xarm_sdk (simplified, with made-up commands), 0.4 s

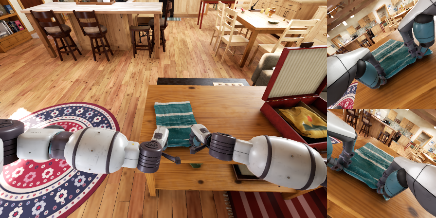R 593 -156 806, 13 9 -99, 99 8 14, 0, tips 21 43 154, 30 59 154, 7 60 153. L 583 -3 808, 24 -9 -97, -96 9 -25, 0, tips 23 -43 154, 30 -64 155, 7 -60 153. Base. Head 0 45. Camera 195 0 1448, 71 0 -71, 0 -100 0
right.set_servo_cartesian([593.4, -156.3, 806.4, 171.8, -4.6, 95.5])
right.set_gripper_position(0)
right.move_thumb(21.2, 42.7, 154.0)
right.move_index(30.2, 59.1, 153.8)
right.move_middle(6.6, 60.2, 152.6)
left.set_servo_cartesian([582.6, -3.0, 808.4, -165.5, -3.5, -96.5])
left.set_gripper_position(0)
left.move_thumb(22.6, -43.1, 154.0)
left.move_index(30.1, -63.7, 155.2)
left.move_middle(6.6, -60.1, 152.9)
base.move(0.0, 0.0, 0.0)
head.move(-0.1, 45.0)

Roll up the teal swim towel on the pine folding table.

right.set_servo_cartesian([593.4, -156.9, 818.4, 175.6, -4.9, 95.0])
right.move_thumb(25.5, 81.0, 137.4)
right.move_index(27.9, 36.9, 143.1)
right.move_middle(6.7, 52.7, 148.0)
left.set_servo_cartesian([586.6, -2.2, 818.8, -174.5, -4.5, -95.9])
left.move_thumb(26.3, -82.3, 136.9)
left.move_index(28.2, -38.2, 143.1)
left.move_middle(6.4, -52.8, 148.4)
base.move(0.0, -0.2, 0.0)
